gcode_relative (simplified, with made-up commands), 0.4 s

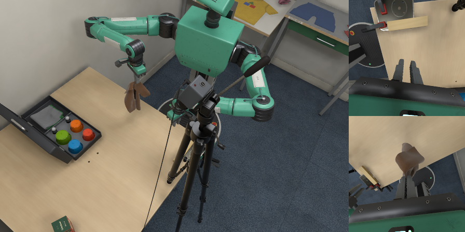R 446 -233 353, 3 6 -100, -49 -87 -6, 2. L 505 39 222, 0 -1 -100, 91 -42 0, 16. Base. Camera 1294 264 1418, -56 -17 -81, -43 90 11

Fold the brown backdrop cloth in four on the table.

T1 G91 G1 X0.0 Y0.0 Z0.0 A0.0 B0.0 C0.0 S1.5
